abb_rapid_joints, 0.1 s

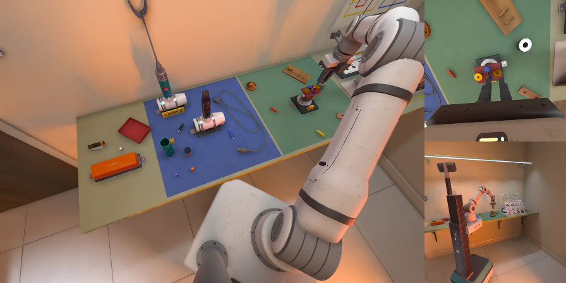R joints -2 51 67 2 60 -40, 746 28 154, 3 2 -100, 65 -76 0, 16. Torso joints 528. Base. Head 28 63. Camera -20 180 739, 40 21 -89, 47 -88 0
MoveAbsJ [-1.9,51.3,66.8,1.6,60.2,-39.7], vmax, fine, tool0;
g_MoveTo 16.4;
Set_torso [527.7];
Set_base [0.0,0.0,0.0];
Set_head [27.8,63.0];

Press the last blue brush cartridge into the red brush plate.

MoveAbsJ [4.0,50.1,70.9,3.5,54.8,-36.4], vmax, fine, tool0;
g_MoveTo 37.0;
Set_base [-0.1,0.0,0.0];
